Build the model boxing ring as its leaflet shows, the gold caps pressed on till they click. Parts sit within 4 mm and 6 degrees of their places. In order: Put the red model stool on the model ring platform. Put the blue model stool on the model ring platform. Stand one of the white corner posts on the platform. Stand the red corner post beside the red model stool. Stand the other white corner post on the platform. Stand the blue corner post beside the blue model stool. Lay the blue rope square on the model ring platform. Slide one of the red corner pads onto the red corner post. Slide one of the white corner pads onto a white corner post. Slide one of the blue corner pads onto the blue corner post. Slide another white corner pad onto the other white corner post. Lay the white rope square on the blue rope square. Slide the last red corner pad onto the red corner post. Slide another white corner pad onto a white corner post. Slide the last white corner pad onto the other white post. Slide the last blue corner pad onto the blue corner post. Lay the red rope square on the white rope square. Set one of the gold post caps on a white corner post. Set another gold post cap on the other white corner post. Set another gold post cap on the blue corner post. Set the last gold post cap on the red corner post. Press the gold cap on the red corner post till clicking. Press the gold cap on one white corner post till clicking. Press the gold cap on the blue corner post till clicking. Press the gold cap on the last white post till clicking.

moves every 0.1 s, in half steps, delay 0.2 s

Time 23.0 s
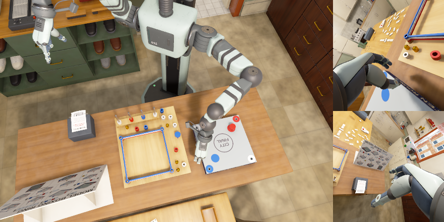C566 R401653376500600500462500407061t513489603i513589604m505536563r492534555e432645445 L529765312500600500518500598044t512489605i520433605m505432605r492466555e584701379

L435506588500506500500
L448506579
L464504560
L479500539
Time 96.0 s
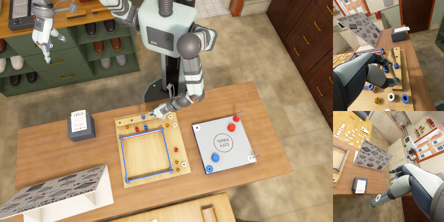C566 R400653376500600500462500407061t513489603i513589604m505536563r492534555e432645445 L479763366465585540575500566035t513484604i520437606m505437605r492466555e516665385

L502544502
L503526504
L501512504
hold
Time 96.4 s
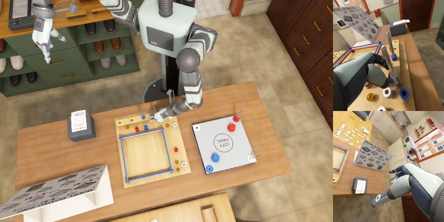C566 R400653376500600500462500407061t513489603i513589604m505536563r492534555e432645445 L479773366465585540575500566035t513484604i520437606m505437605r492466555e516673379

hold
hold
L500500500t500497500i500504500m500503500
L498500500t500493500i500508500m500507500
Lt500490500i500511500m500510500
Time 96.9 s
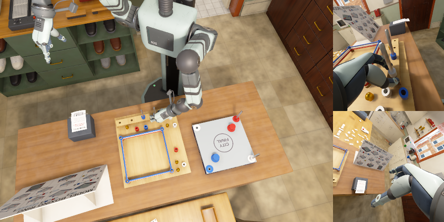C566 R400653376500600500462500407061t513489603i513589604m505536563r492534555e432645445 L479774366465585540575500566035t513484604i520437606m505437605r492466555e516673379

Lt500489500i500506500m500511500
Lt500496500i500506500m500505500
Lt500501500i500503500m500500499
Lt501494498i499506498m500502498r500500499
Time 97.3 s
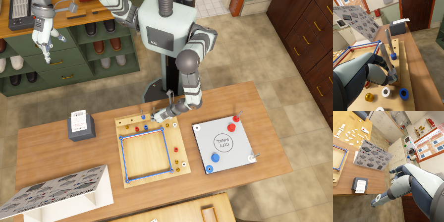C566 R400653376500600500462500407061t513489603i513589604m505536563r492534555e432645445 L479774366465585540575500566017t513476605i520446606m505447606r492466555e516674379

Lt501486495i499508497m500506497r500500497
Lt502482494i499509497m500508497
Li499509497
Lt502483494i498510496m499508497r500500498
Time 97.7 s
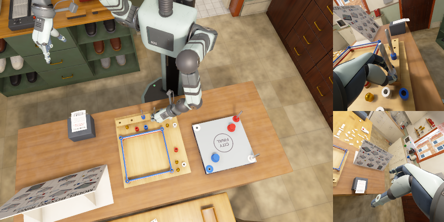C566 R400653376500600500462500407061t513489603i513589604m505536563r492534555e432645445 L479774366465585540575500566015t512475604i520448605m505448604r492466553e516674379

L500498502t502486496i498509497m499507498r500500498
L500488502t502489497i498507498m500505498r500500498
L500476502i499507498r500500498e492484514
L500464502r499500498
